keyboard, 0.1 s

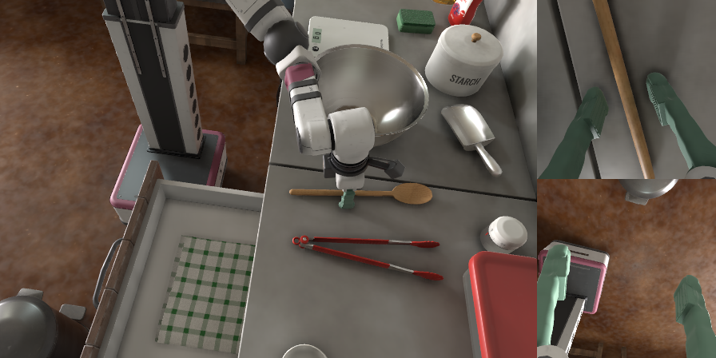R -616 708 351, 0 100 0, -99 0 13, 100. L 193 683 401, 17 98 6, 1 5 -100, 40. Camera 1572, 4 85 53, 100 -5 0

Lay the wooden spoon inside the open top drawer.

L> f2 x40
